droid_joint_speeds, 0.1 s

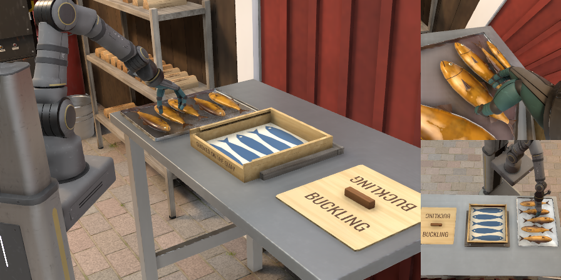R joints -7 13 -26 120 -35 17 57, 474 -163 899, 0 0 -100, 73 -68 0, 57, tips 13 5 105, 18 74 105, 3 74 105. Torso joints 499. Base. Camera -1083 -807 1525, 87 29 -41, 29 -96 -5

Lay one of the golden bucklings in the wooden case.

[-0.07, 0.12, -0.09, 0.03, -0.08, -0.14, 0.13, 0.29, 0.000, 0.000, 0.000, 0.000, 0.000, 0.000, 0.000, 0.000, 0.000, 0.000, 0.000, 0.000, 0.00]
